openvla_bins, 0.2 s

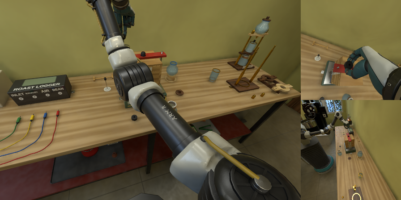R -125 -291 605, -6 72 69, 3 -69 72, 24, tips 17 25 124, 23 65 126, 7 64 125, -10 43 56, -22 42 51. Base. Head -42 40. Camera 602, 5 -72 -69

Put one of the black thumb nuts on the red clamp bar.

124 128 131 128 129 127 25 128 128 128 128 128 128 128 128 128 128 128 128 128 128 128 129 128 128 128 128
